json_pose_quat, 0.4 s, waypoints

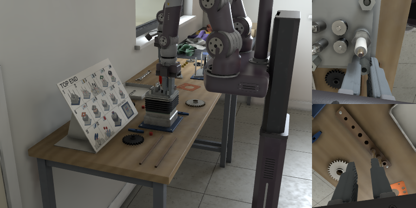R 420 -194 220, 0 1 -100, 87 -50 0, 25. L 299 98 172, -1 0 -100, -99 14 1, 16. Base. Camera -159 1514 694, 32 -88 -36, -94 -34 0
{"right": {"position": [0.420, -0.194, 0.220], "rotation": [0.003, -0.865, -0.501, -0.001], "gripper": 0.025}, "left": {"position": [0.299, 0.098, 0.172], "rotation": [0.002, 0.656, -0.755, -0.005], "gripper": 0.016}, "base": [0.000, 0.000, 0.000]}

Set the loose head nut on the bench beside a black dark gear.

{"right": {"rotation": [0.003, -0.865, -0.502, -0.001]}, "left": {"position": [0.299, 0.098, 0.176], "rotation": [0.001, 0.818, -0.575, -0.003], "gripper": 0.000}}
